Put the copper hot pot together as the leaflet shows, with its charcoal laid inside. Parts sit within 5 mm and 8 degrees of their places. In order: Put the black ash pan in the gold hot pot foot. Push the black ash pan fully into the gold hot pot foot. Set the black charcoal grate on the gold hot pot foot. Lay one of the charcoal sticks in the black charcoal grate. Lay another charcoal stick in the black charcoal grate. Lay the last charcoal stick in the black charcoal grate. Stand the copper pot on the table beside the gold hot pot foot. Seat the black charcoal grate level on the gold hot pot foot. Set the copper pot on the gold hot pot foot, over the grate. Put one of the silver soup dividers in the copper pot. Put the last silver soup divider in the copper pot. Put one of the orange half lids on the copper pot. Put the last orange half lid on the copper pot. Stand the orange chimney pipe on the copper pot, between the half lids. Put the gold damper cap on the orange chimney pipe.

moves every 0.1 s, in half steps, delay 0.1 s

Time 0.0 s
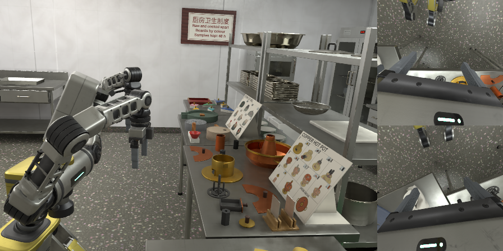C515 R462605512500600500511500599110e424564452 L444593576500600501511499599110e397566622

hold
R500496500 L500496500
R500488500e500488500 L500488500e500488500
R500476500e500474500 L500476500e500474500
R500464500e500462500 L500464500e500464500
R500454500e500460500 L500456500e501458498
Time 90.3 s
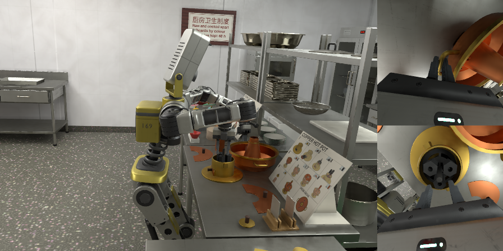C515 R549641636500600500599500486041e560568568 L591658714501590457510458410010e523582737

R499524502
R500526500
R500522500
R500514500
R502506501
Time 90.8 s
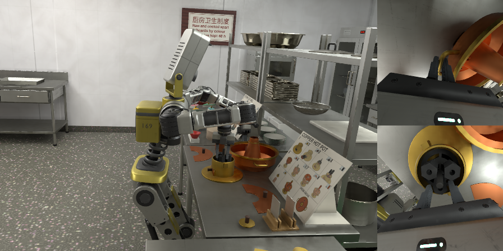C515 R549647637500600500599500485041e560571568 L591658714501590457510458410010e523582737

hold
hold
R500500500500500500460
hold
hold
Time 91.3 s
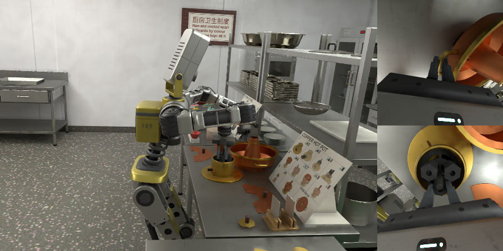C515 R549648637500600500599500485030e560572569 L591658714501590457510458410010e523582737

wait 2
R500500500500506500500
R500500500500514500500
R500500500500526500500
R500500500500532500500
R500500500500528500500
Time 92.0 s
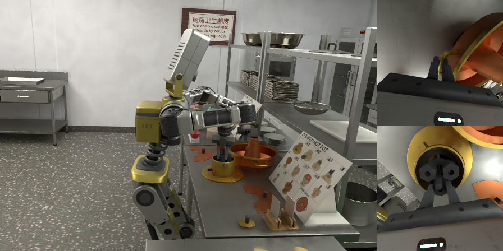C515 R549648637500600500597500474030e560572569 L591658714501590457510458410010e523582737

R500500500500520500500
hold
R499500502500502500511
hold
R500500500
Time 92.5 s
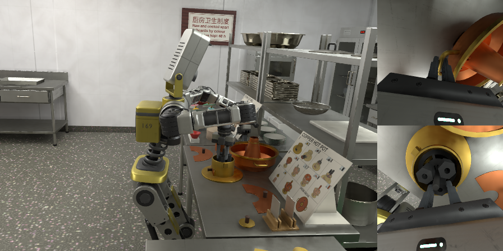C515 R549648637500600500592500460041e560571569 L591658714501590457510458410010e523582737

hold
R500498500
R500490500e497488503
R500480500
R500466500
R500454500
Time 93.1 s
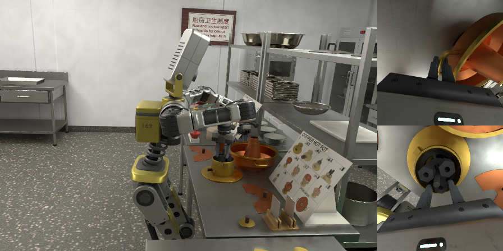C515 R549643637500600500592500460041e560568568 L591658714501590457510458410010e523582737

R500452500
R500458500
R500470500
R500482500
R502490501
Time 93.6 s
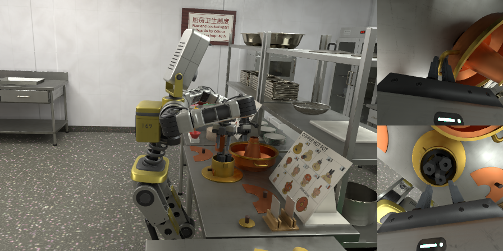C515 R549634637500600500592500460041e559564567 L591658714501590457510458410010e523582737

hold
hold
hold
R510502498502506501486
R521502497505516504500
R542500493509528508500
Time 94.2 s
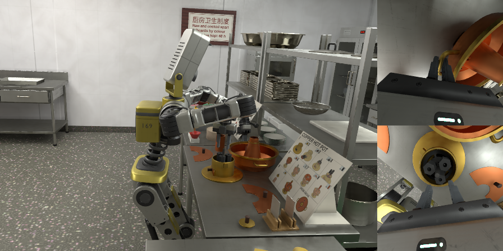C515 R550633637500600501591501459028e559563566 L591658714501590457510458410010e523582737

R559500492515540510500
R577500489519552511500
R588502488524560509500
R594504487525560508500
R594508487525558505500
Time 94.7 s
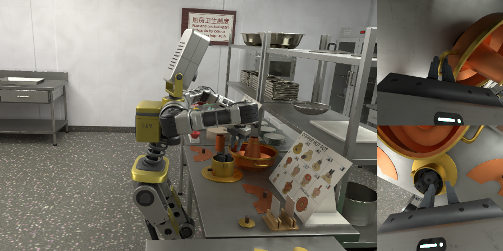C515 R567633634494598517566517427027e560569554 L591658714501590457510458410010e523582737

R586514488523552501500
R577524489520548498500
R570534491518542497500
R562542492517536496500
R550542493514528496500e499518492
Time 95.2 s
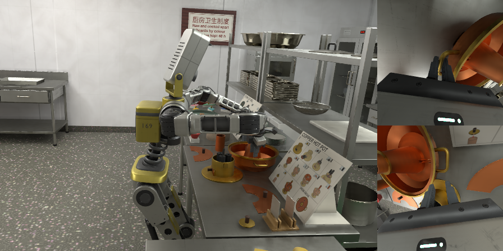C515 R589639631506593537526535410027e559576545 L591658714501590457510458410010e523582737

R541536495511522496500e501518498
R528524497505516497500
R515516497503510497500
R507508498501504498500
hold
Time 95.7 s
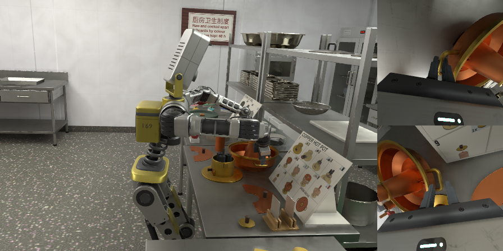C515 R599647630516589543510542410027e559581543 L591658714501591457510458410010e523582737

hold
hold
R502506504500502500500
R502514507
R503526513
R506534518502500501500
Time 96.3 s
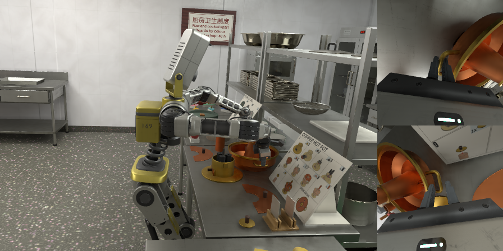C515 R600649631517589543509542410027e560583545 L591658714501591458510458410010e523582737

R506534518
R506530515
R504522511
R502514507
R502508504
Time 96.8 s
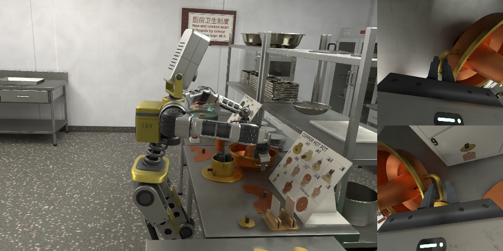C515 R601657634516589543508543410027e560588549 L591658714501591458510458410010e523582737

hold
hold
R500498500500500500474
hold
hold
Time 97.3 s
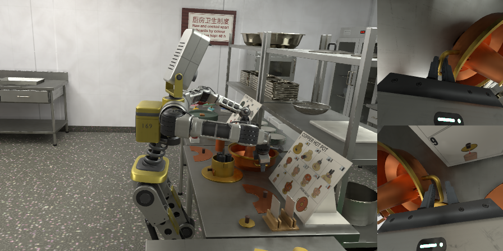C515 R601658635517589543508543410013e560588550 L591658714501591458510458410010e523582737

R501500498
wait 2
R501492498 L500492500
R501482498 L500482500
R501460498 L500460500
R498438499 L500438500
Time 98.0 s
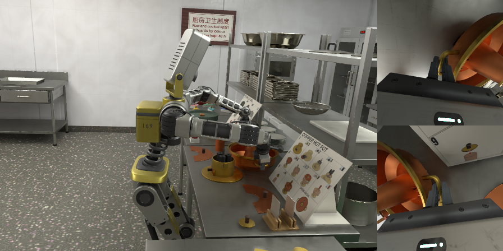C515 R601657635516589543509542410010e560588549 L591657714501591458511458410010e523582737

R495422496 L498426499
R492418494 L494422495
R486416488 L486418491
R480418483 L480418486e474474509
R472418477500502500500 L473418480
